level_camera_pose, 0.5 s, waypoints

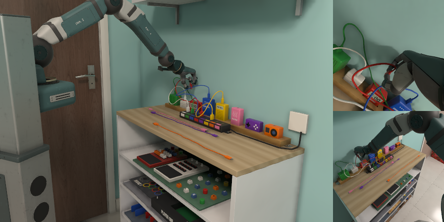R 132 236 1462, 28 94 21, 75 -35 57, 2, tips 17 34 107, 19 57 109, 7 45 62. Base. Camera 376, 0 24 97, 100 -1 0
R533559615528594521575465557002t500500500i500500500m500500500 B500500500

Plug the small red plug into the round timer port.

R539566607528594520578465553000t502512493i503489493m500500499
